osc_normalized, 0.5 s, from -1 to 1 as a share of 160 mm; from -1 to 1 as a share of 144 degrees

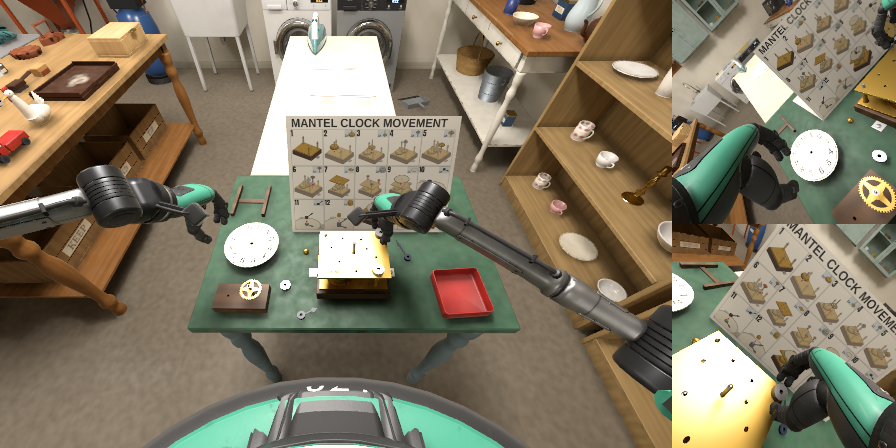R 464 -103 970, 0 1 -100, 99 15 0, 30, tips 15 24 124, 23 69 125, 6 69 125, -10 39 64, -21 40 57. L 426 252 1032, 1 1 -100, -97 25 0, 36, tips 15 -21 124, 23 -72 125, 6 -72 125, -10 -40 66, -22 -40 60. Base. Head 0 52. Camera 76 -1 1488, 62 0 -78, 0 -100 0

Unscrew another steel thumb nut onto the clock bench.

[0.001, -0.005, -0.003, 0.002, 0.001, -0.420, 0.58, -0.001, 0.034, 0.000, 0.000, -0.032, 0.000, 0.000, -0.032, 0.000, 0.000, 0.007, 0.014, 0.005, -0.008, 0.020, 0.000, 0.000, 0.000, 0.000, 0.000, 0.000, 0.26, 0.000, 0.000, 0.000, 0.000, 0.000, 0.000, 0.000, 0.000, 0.000, 0.000, 0.000, 0.000, 0.000, 0.000, 0.000, 0.000, 0.000, 0.000, 0.000, 0.000]
